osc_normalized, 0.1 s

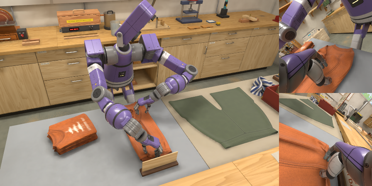R 665 -15 826, 0 -3 -100, 28 96 -3, 37, tips 15 21 124, 21 73 125, 4 73 125, -12 73 122. L 351 48 834, -2 -9 -100, 32 94 -9, 37, tips 15 -21 124, 21 -72 125, 4 -73 125, -12 -72 122. Base. Camera 1309 -327 1721, -76 28 -58, 33 94 2

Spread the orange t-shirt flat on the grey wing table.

[-0.001, 0.017, 0.003, 0.008, -0.001, -0.018, 0.23, 0.000, 0.000, 0.000, 0.000, 0.000, 0.000, 0.000, 0.000, 0.000, 0.000, 0.000, 0.000, 0.016, 0.031, 0.001, 0.018, -0.011, 0.014, 0.23, 0.000, 0.000, 0.000, 0.000, 0.000, 0.000, 0.000, 0.000, 0.000, 0.000, 0.000, 0.000, 0.000, 0.000, 0.000]
